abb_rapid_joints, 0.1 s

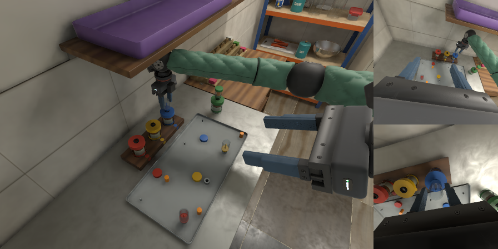R joints 73 25 -65 51 67 -93 22, 1044 -284 152, 0 0 -100, 0 -100 0, 44. L joints 126 29 -109 141 51 -88 115, 605 7 487, 88 -3 -47, -3 -100 1, 75. Torso joints 762. Base. Camera 599 232 725, 37 -57 -73, -84 -54 -1
T_ROB_R: MoveAbsJ [72.9,25.0,-65.4,51.3,67.0,-92.6,22.1], vmax, fine, tool0;
T_ROB_R: g_MoveTo 43.6;
T_ROB_L: MoveAbsJ [126.5,29.4,-108.6,141.1,50.8,-87.5,115.3], vmax, fine, tool0;
T_ROB_L: g_MoveTo 75.3;
Set_torso [761.7];
Set_base [0.0,0.0,0.0];

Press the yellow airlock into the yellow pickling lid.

T_ROB_R: MoveAbsJ [73.2,25.0,-65.2,51.3,67.1,-93.0,22.1], vmax, fine, tool0;
Set_base [0.0,-0.1,0.0];
